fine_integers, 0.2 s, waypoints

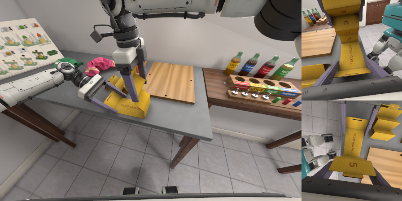R 456 36 132, -3 -11 -99, 97 -26 0, 99. L 486 148 17, -21 -79 -57, -97 26 0, 99. Base. Head -1 47. Camera 149 -2 398, 68 -1 -74, -2 -100 0
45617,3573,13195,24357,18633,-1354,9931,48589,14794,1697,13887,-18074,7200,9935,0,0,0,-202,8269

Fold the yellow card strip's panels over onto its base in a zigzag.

44556,594,14195,24492,18771,-1000,11731,48586,14878,1631,13844,-18036,7286,9346,12,-14,-4,-177,8263
